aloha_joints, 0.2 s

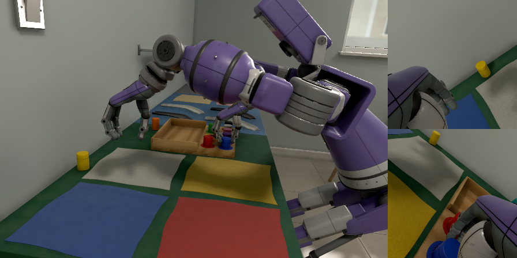R joints 138 5 -96 128 62 -96 115, 382 96 59, 0 0 -100, 99 14 0, 29, tips 13 24 124, 21 69 126, 4 68 125, -12 63 122. L joints 146 76 -92 87 83 -70 17, 582 456 163, 0 0 -100, -100 -9 0, 39, tips 15 -20 124, 21 -74 125, 4 -74 125, -12 -75 122. Torso joints 239. Base. Camera 288 1063 385, 21 -93 -29, -97 -23 6
[2.543, 1.325, -1.608, 1.516, 1.451, -1.223, 0.298, 0.41, 0.015, -0.020, 0.124, 0.021, -0.074, 0.125, 0.004, -0.074, 0.125, -0.012, -0.075, 0.122, 2.413, 0.081, -1.668, 2.231, 1.086, -1.669, 2.015, 0.30, 0.013, 0.024, 0.124, 0.021, 0.069, 0.126, 0.004, 0.068, 0.125, -0.012, 0.063, 0.122, 0.239, 0.000, 0.000, 0.000]

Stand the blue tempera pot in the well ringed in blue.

[2.543, 1.325, -1.608, 1.515, 1.452, -1.223, 0.298, 0.41, 0.016, -0.019, 0.124, 0.021, -0.074, 0.125, 0.004, -0.073, 0.125, -0.012, -0.075, 0.122, 2.412, 0.081, -1.669, 2.230, 1.085, -1.669, 2.015, 0.33, 0.013, 0.023, 0.124, 0.021, 0.071, 0.126, 0.004, 0.071, 0.125, -0.012, 0.066, 0.122, 0.239, 0.000, 0.000, 0.000]
